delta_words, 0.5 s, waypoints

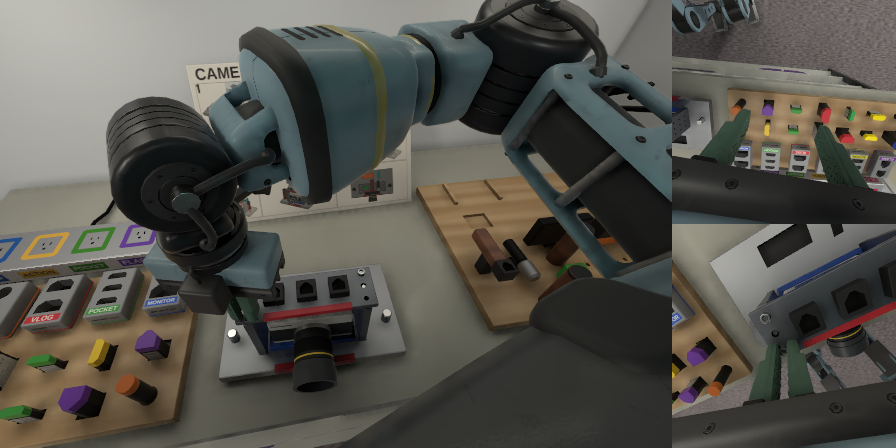R -111 320 162, 0 100 0, 99 0 -10, 9. L -350 196 11, 0 100 0, -100 0 -3, 70. Base. Head -27 47. Camera 466, 0 73 69, 100 0 0

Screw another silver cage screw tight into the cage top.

R left 1 ccw 6 open 15 L right 0 B500500500
